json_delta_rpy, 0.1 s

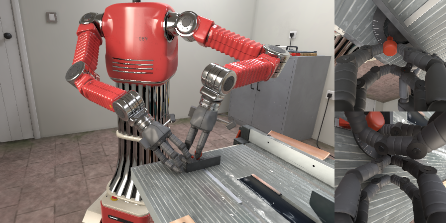R 480 356 688, 5 76 -65, 55 53 65, 0, tips 19 -5 146, 18 9 147, -18 6 146, -18 -6 146. L 411 370 705, 0 -25 -97, 100 1 0, 16, tips 20 15 145, 18 -17 146, -18 -4 141, -18 5 141. Camera 1046 508 1039, -89 -32 -31, -35 94 2

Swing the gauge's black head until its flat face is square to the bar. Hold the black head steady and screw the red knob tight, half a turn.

{"left": {"position": {"x": -2.9, "y": 0.5, "z": -0.2}, "rotation": {"roll": -0.1, "pitch": -0.2, "yaw": -10.0}, "grip": 0.01}}
